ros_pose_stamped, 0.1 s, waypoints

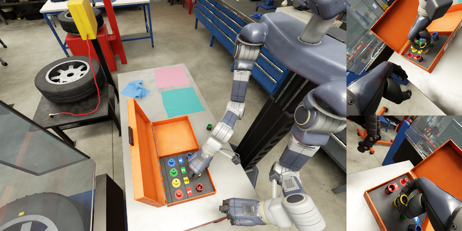R 442 182 92, 2 0 -100, 90 43 2, 21, tips 16 27 124, 24 62 126, 6 64 125, -10 43 56, -22 42 51. L 376 358 144, 0 0 -100, -90 43 0, 33, tips 15 -23 125, 23 -71 126, 7 -71 125, -10 -40 66, -22 -39 60. Base. Camera 609 397 817, -16 -61 -77, -97 26 -1
right_pose: {position: {x: 0.4425, y: 0.1824, z: 0.0924}, orientation: {x: 0.536, y: 0.844, z: 0.006, w: 0.006}}
right_gripper: {position: 0.0211}
right_thumb: {thumb_x: 0.0158, thumb_y: 0.0269, thumb_z: 0.1242}
right_index: {index_x: 0.0244, index_y: 0.0621, index_z: 0.1257}
right_middle: {middle_x: 0.0063, middle_y: 0.0640, middle_z: 0.1250}
right_ring: {ring_x: -0.0100, ring_y: 0.0432, ring_z: 0.0556}
right_little: {little_x: -0.0219, little_y: 0.0419, little_z: 0.0508}
left_pose: {position: {x: 0.3755, y: 0.3580, z: 0.1435}, orientation: {x: 0.536, y: -0.844, z: -0.002, w: 0.001}}
left_gripper: {position: 0.0330}
left_thumb: {thumb_x: 0.0150, thumb_y: -0.0230, thumb_z: 0.1246}
left_index: {index_x: 0.0235, index_y: -0.0707, index_z: 0.1255}
left_middle: {middle_x: 0.0066, middle_y: -0.0713, middle_z: 0.1253}
left_ring: {ring_x: -0.0100, ring_y: -0.0399, ring_z: 0.0661}
left_little: {little_x: -0.0215, little_y: -0.0388, little_z: 0.0598}
base: {forward: 0.0000, left: 0.0000, turn_left: 0.000}

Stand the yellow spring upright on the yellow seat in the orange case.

right_pose: {position: {x: 0.4458, y: 0.1819, z: 0.0869}, orientation: {x: 0.536, y: 0.844, z: 0.006, w: 0.005}}
right_gripper: {position: 0.0070}
right_thumb: {thumb_x: 0.0179, thumb_y: 0.0439, thumb_z: 0.1192}
right_index: {index_x: 0.0223, index_y: 0.0519, index_z: 0.1225}
right_middle: {middle_x: 0.0061, middle_y: 0.0563, middle_z: 0.1221}
right_ring: {ring_x: -0.0101, ring_y: 0.0434, ring_z: 0.0555}
right_little: {little_x: -0.0215, little_y: 0.0419, little_z: 0.0508}
left_pose: {position: {x: 0.3755, y: 0.3570, z: 0.1436}, orientation: {x: 0.542, y: -0.840, z: 0.002, w: 0.000}}
left_gripper: {position: 0.0335}
left_thumb: {thumb_x: 0.0149, thumb_y: -0.0231, thumb_z: 0.1246}
left_ring: {ring_x: -0.0100, ring_y: -0.0399, ring_z: 0.0655}
left_little: {little_x: -0.0213, little_y: -0.0388, little_z: 0.0598}
base: {forward: 0.0004, left: -0.0001, turn_left: 0.000}
